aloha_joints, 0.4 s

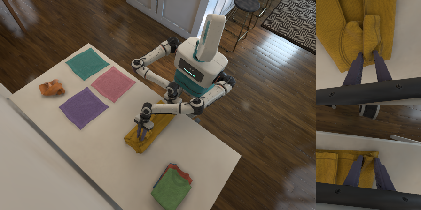R joints 81 15 -87 114 -101 80 -85, 331 60 824, 2 25 -97, -7 97 25, 30. L joints 97 -3 -111 51 -98 73 -120, 659 33 841, 40 19 -90, -7 98 18, 27. Torso joints 277. Base. Camera 970 332 2128, -40 -26 -88, -67 73 9
[1.686, -0.061, -1.936, 0.896, -1.713, 1.276, -2.091, 0.21, 1.407, 0.269, -1.511, 1.998, -1.766, 1.400, -1.487, 0.23, 0.277, 0.000, 0.000, 0.000]

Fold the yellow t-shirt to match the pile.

[1.678, -0.075, -1.913, 0.878, -1.707, 1.246, -2.078, 0.23, 1.439, 0.258, -1.525, 1.997, -1.741, 1.460, -1.475, 0.23, 0.277, 0.000, 0.000, 0.000]
